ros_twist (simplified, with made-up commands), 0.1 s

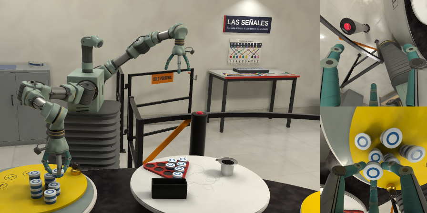R 34 -750 200, -1 -1 -100, -37 93 0, 40, tips 0 -29 146, 24 14 146, -24 14 146. L 559 102 500, 0 0 -100, 0 -100 0, 142, tips 0 82 147, 71 -41 147, -71 -41 147. Base. Camera 394 -2067 837, 3 97 -26, 100 -2 4

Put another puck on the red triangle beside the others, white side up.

right_twist: {linear: {x: 0.209, y: 0.100, z: 0.018}, angular: {x: -0.01, y: 0.00, z: 0.34}}
right_gripper: {position: 0.025}
right_thumb: {thumb_x: 0.000, thumb_y: 0.000, thumb_z: 0.000}
right_index: {index_x: 0.000, index_y: 0.000, index_z: 0.000}
right_middle: {middle_x: 0.000, middle_y: 0.000, middle_z: 0.000}
left_twist: {linear: {x: 0.000, y: 0.002, z: -0.003}, angular: {x: 0.00, y: 0.00, z: 0.00}}
left_gripper: {position: 0.142}
left_thumb: {thumb_x: 0.000, thumb_y: 0.000, thumb_z: 0.000}
left_index: {index_x: 0.000, index_y: 0.000, index_z: 0.000}
left_middle: {middle_x: 0.000, middle_y: 0.000, middle_z: 0.000}
cmd_vel: {linear: {x: 0.000, y: 0.000}, angular: {z: 0.00}}
